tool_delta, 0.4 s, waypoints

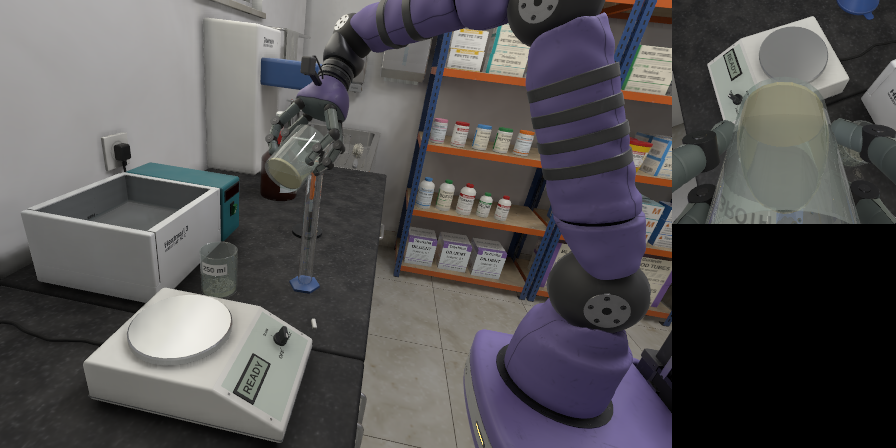R -47 160 604, -30 78 -54, -88 0 48, 55, tips 19 -35 146, 18 36 146, -18 31 146, -18 -33 146. Camera 448, 5 41 91, 99 -11 0

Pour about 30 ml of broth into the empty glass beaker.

R500500500500502500486t499523494i500468491m500469490r500531490
